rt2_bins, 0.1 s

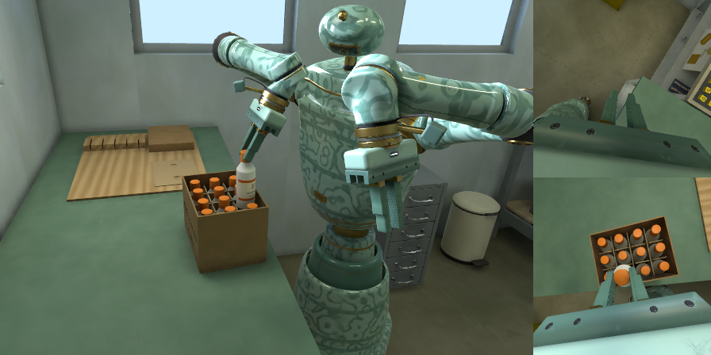R 466 68 259, 44 -10 -89, -23 -97 0, 25. L 457 487 294, -1 35 -94, 100 0 -1, 16. Base. Camera 919 825 617, -51 -75 -43, -84 55 4

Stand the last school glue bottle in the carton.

0 128 128 123 128 128 128 220 128 128 128 128 128 128 218 128 128 128
